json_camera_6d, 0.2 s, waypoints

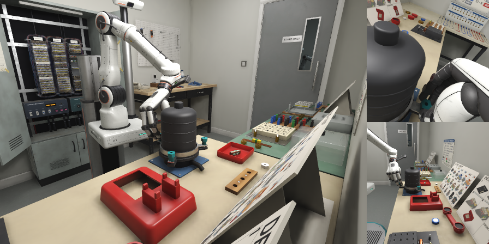R -94 49 789, 17 98 10, -72 19 -67, 15, tips 18 48 176, 34 84 178, 9 86 178, -14 57 85, -30 58 77. Base. Camera 361, 1 -96 -29
{"arm": {"position": [-0.094, 0.049, 0.789], "rotation": [0.676, -0.045, -0.736, -0.717, 0.194, -0.670], "gripper": 0.015, "thumb": [0.018, 0.048, 0.176], "index": [0.034, 0.084, 0.178], "middle": [0.009, 0.086, 0.178], "ring": [-0.014, 0.057, 0.085], "little": [-0.030, 0.058, 0.077]}, "base": [0.000, 0.000, 0.000]}

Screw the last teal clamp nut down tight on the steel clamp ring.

{"arm": {"position": [-0.092, 0.049, 0.789], "rotation": [0.429, 0.005, -0.903, -0.897, 0.118, -0.426], "gripper": 0.017, "thumb": [0.020, 0.048, 0.176], "index": [0.034, 0.086, 0.178], "middle": [0.009, 0.087, 0.177], "ring": [-0.014, 0.056, 0.085], "little": [-0.031, 0.057, 0.078]}, "base": [0.000, 0.000, 0.000]}
